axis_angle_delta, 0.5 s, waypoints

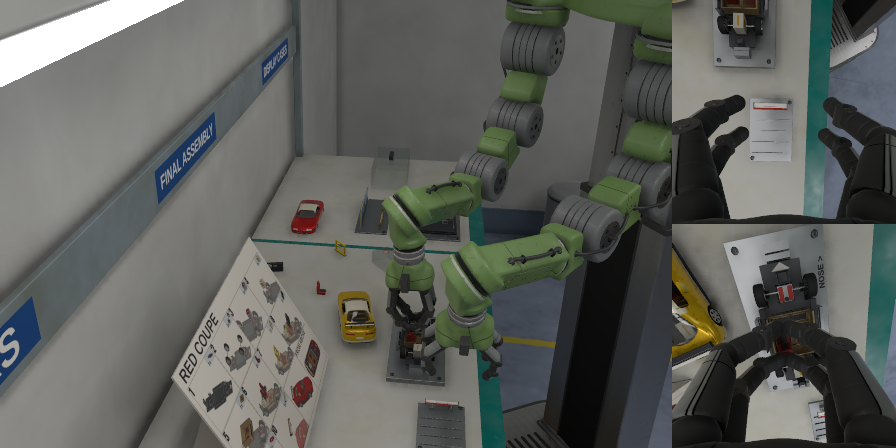R 488 64 69, -11 -1 -99, -77 63 8, 0, tips 18 -6 147, 18 6 147, -18 7 144, -18 -5 145. L 511 279 123, -20 -34 -92, -87 49 0, 75, tips 18 46 147, 18 -46 147, -18 -46 147, -18 46 147. Base. Camera 1076 1127 875, -33 -83 -44, -93 37 0

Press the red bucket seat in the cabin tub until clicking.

right position: -0.3 0.0 0.0; rotation: -0.60 0.78 -0.17 2.9; gripper: 0.0; thumb: 0.0 0.3 -0.2; index: 0.0 -0.5 -0.2; middle: 0.0 -0.5 0.0; ring: 0.0 0.5 -0.1
left position: 0.2 0.0 -0.1; rotation: 0.40 -0.92 0.07 0.5; gripper: 7.6; thumb: 0.0 0.0 0.0; index: 0.0 0.0 0.0; middle: 0.0 0.0 0.0; ring: 0.0 0.0 0.0
base: 0.0 0.0 0.0
